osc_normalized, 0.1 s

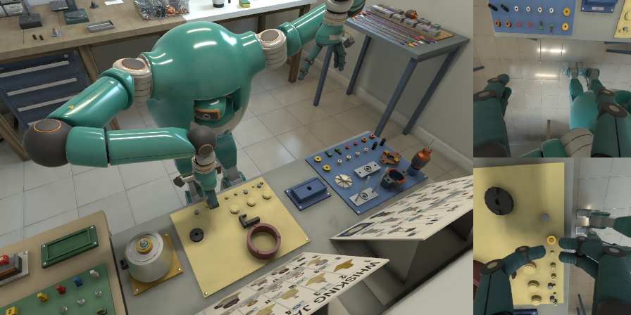R 391 -150 34, 0 -1 -100, -100 -1 0, 17, tips 0 -18 129, 12 17 131, -12 17 130. L 259 314 274, 0 0 -100, 0 -100 0, 126, tips 0 75 145, 12 -74 147, -12 -74 147. Base. Camera 849 -295 709, -61 32 -72, 46 89 1

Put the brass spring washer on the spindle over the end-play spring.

[0.014, 0.001, -0.044, 0.012, -0.007, 0.014, 0.73, 0.000, 0.000, 0.000, 0.000, 0.000, 0.000, 0.000, 0.000, 0.000, 0.000, 0.000, 0.000, 0.000, 0.000, 0.000, -1.00, 0.000, 0.000, 0.000, 0.000, 0.000, 0.000, 0.000, 0.000, 0.000, 0.000, 0.000, 0.000]
